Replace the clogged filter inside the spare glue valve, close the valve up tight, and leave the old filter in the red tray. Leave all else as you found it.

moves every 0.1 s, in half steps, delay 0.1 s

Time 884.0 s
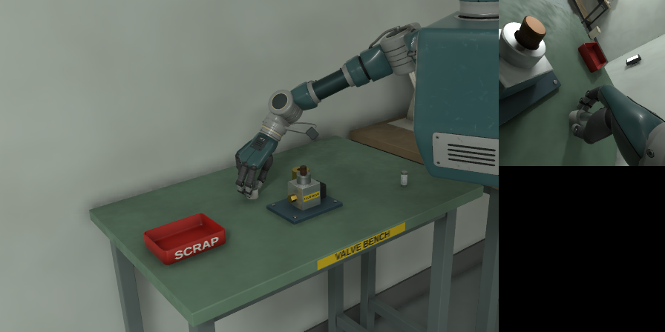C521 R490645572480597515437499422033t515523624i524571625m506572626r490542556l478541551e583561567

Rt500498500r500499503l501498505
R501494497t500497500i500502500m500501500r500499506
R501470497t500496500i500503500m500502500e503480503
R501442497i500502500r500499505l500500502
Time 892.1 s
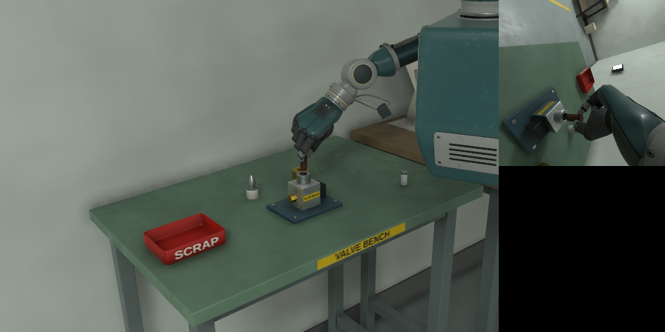C521 R521616552464588531434500425003t515533624i516558625m507544565r490541558l479541552e629546564

hold
R496498493500498500500m500501499r499502499l500501499
R473496481500494500500
R446494467502488499500
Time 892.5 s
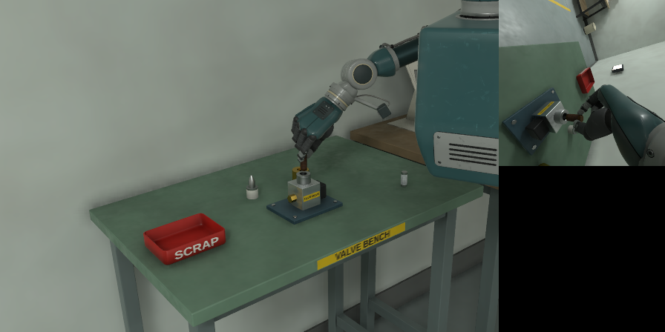C521 R521616552464588531434499425004t515533624i516558625m507544563r490542556l478541551e629546564

R419494454501482497500e403484526
R403496447499480498500e384480524
R400498443500478500500e379486515
R404502440501478502500
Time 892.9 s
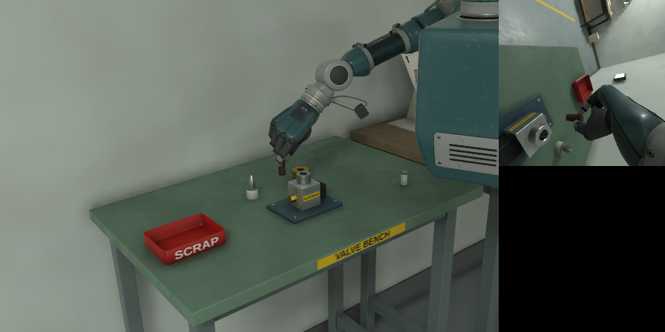C521 R502616542461589526445500417004t515533624i516558625m507545562r490543556l478542551e603542570

R402504443501478502500
R402508443503478501500
R402510443503478501500e392522482
R402514443501478502500e393528473
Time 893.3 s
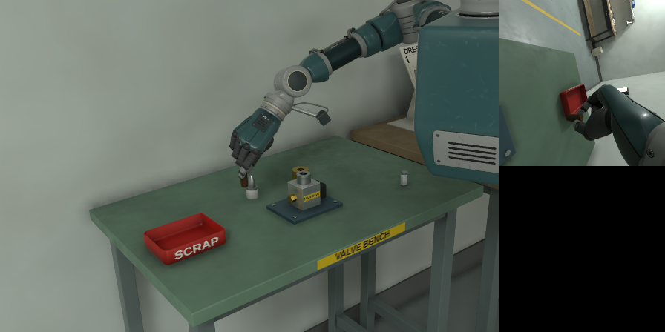C521 R484617532458588521457501410004t515533624i516558625m507545562r490543556l478542551e584544569

R403518445501480502500
R405524446501480502500
R413540450503480503500
R425554454503482503500e421560449
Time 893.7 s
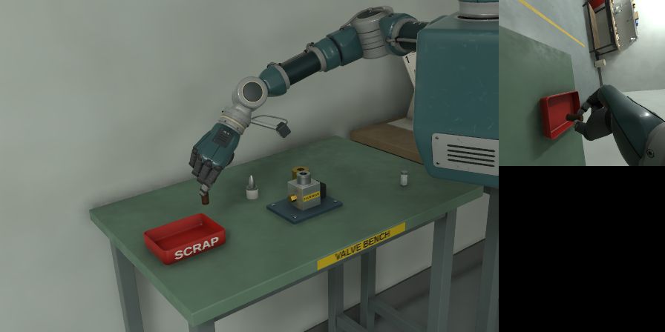C521 R463621520455588514472501404004t515533624i516558625m507545562r490543556l478542551e562551562

R455564470e448554460
R484564488e478548476
R502552499501500502500e496538489
R502532499
